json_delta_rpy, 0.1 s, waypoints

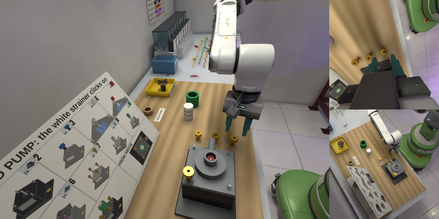R 583 47 97, 0 0 -100, -96 26 0, 39. Base. Camera 691 446 494, 23 -74 -63, -97 -21 -10

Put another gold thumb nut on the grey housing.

{"arm": {"position": {"x": -2.2, "y": -4.0, "z": -21.8}, "rotation": {"roll": 0.0, "pitch": 0.0, "yaw": 7.5}}, "base": {"forward": -0.1, "left": 0.0, "turn_left": 0.0}}
